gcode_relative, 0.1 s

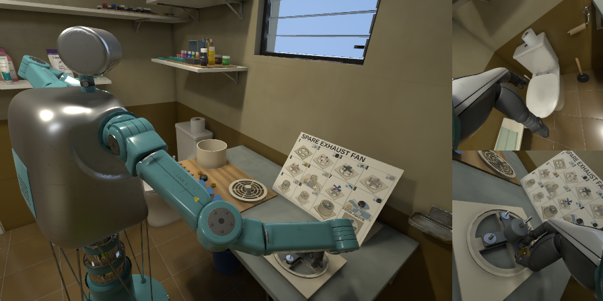R 379 -658 42, 0 1 -100, 93 36 0, 12, tips 17 27 124, 25 54 126, 1 53 125. L 366 447 157, 0 0 -100, -91 -42 0, 96, tips 15 12 123, 21 -106 124, 4 -106 125. Base. Camera -195 -767 627, 69 59 -42, 66 -75 4

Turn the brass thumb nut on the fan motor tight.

T1 G91 G1 X-0.4 Y-0.4 Z0.2 A0.0 B0.4 C-4.8 S0.5
T1 M100 (thumb) 0.0 -1.0 0.5
T1 M100 (index) -0.1 -1.4 -0.7
